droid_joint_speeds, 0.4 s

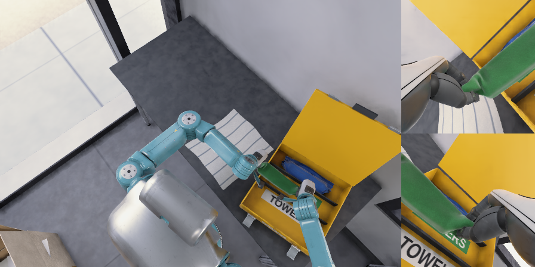R joints 85 62 -71 121 60 -74 50, 515 -247 177, 0 0 -100, 99 16 0, 0, tips 16 35 126, 21 49 125, 6 49 126. L joints 92 6 -80 102 47 -104 92, 489 -41 178, 0 0 -100, -100 -8 0, 0, tips 17 -38 125, 21 -53 126, 6 -46 125. Torso joints 264. Base. Camera 110 -143 1339, 25 30 -92, 70 -71 -4

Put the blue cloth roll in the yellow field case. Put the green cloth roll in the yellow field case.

[0.00, 0.01, 0.00, 0.00, 0.00, 0.00, 0.00, 1.00, 0.000, 0.000, 0.000, 0.000, 0.000, 0.000, 0.000, 0.000, 0.000, 0.00, -0.01, 0.00, 0.00, 0.00, 0.00, 0.00, 1.00, 0.000, 0.000, 0.000, 0.000, 0.000, 0.000, 0.000, 0.000, 0.000, 0.000, -0.002, -0.020, 0.005]
